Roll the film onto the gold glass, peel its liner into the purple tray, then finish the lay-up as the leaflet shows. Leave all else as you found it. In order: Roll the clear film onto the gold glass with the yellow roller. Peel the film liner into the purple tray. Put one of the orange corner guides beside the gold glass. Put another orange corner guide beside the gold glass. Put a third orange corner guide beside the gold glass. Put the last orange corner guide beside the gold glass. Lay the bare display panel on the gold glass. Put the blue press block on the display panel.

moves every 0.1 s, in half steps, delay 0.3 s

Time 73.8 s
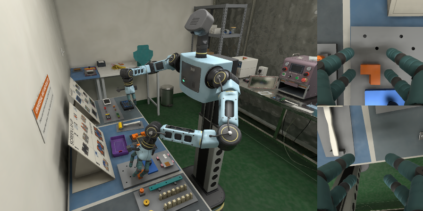C527 R451640545509600502474500596042t519471631i519529631m481529631r481471631e488594608 L473661405461591484461500592044t519530631i519470631m481470631r481530631e570610398

L502502501
L500506500
L500514500
L500520500
L502526501498500499500
L503526499t500495500i500505500m500504500r500495500
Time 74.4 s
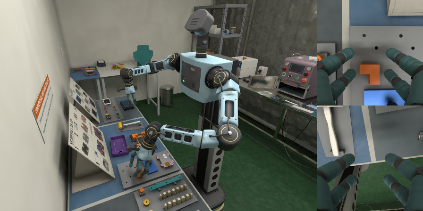C527 R451640545509600502474500596042t519471631i519529631m481529631r481471631e488594608 L473662405461591484461500592044t519530631i519470631m481470631r481530631e570610398

L503524499
L503518499m500505500r500495500
Lt500496500i500505500m500504500r500495500
Lt500496500i500504500m500504500r500496500
Lt500499500
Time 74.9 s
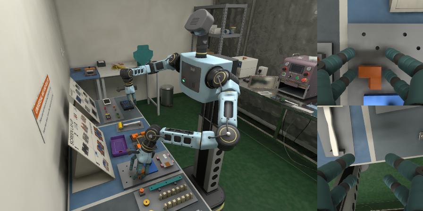C527 R451640545509600502474500596042t519471631i519529631m481529631r481471631e488594608 L473666405461591483461501592038t519527631i519472631m481472631r481528631e569612399

Lt500493498i500512496m500513496r500487496
Lt500487495i500521492m500523492r500477491
Lt500486495i500522491m500525491r500475490
Lt500493497i500511495m500521492r500479492
Lt500510504i500485506m500503501r500499501
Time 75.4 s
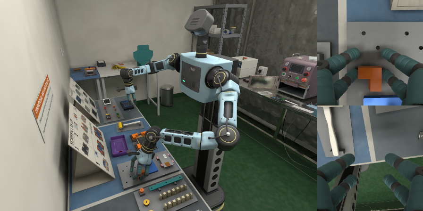C527 R451640545509600502474500596042t519471631i519529631m481529631r481471631e488594608 L473668405461591483461501592027t519522631i519479630m481475631r481524631e569612400

hold
L502494501m500504501r500498501
L502490501m500505500r500496500
L500482500m500505499
L502474501m500506499r500494499
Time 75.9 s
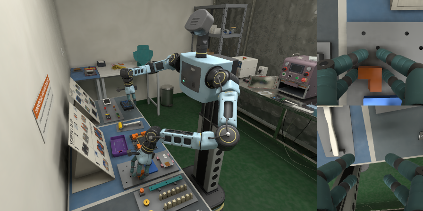C527 R451640545509600502474500596042t519471631i519529631m481529631r481471631e488594608 L473668405461591483461501592021t519520630i519483630m481475632r481525632e569612399

L503464503500502500500
L504458506500508500500m500507498r500493498
L507458514500522500500
L511462525500538500500r500492498
L514468537500558500500m500508498e516472479
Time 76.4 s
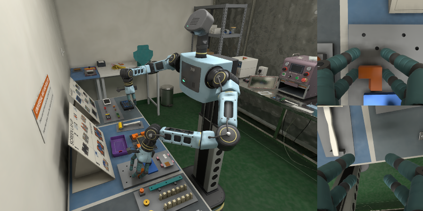C527 R451640545509600502474500596042t519471631i519529631m481529631r481471631e488594608 L473664405461591483462501592027t519522631i519478631m481476632r481525632e569611399

L518472547503574499500r500491498
L520476555503586499500r500491497
L522482560503592499500m500509497r500490497
L521486562502596501500r500490497
L520490564502596501500m500510497r500489497
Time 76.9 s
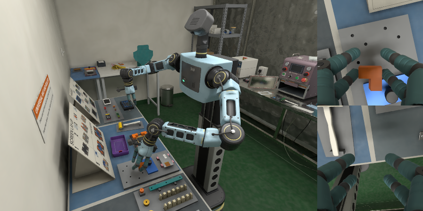C527 R451640545509600502474500596042t519471631i519529631m481529631r481471631e488594608 L475657411458591494488501599027t519522631i519478631m481476632r481525632e572607395

L521494562502596501500
L520496564502596501500m500511497r500489497
L520498564502596501500r500488497
L517498565500596500500m500512497
L518498563500596500500
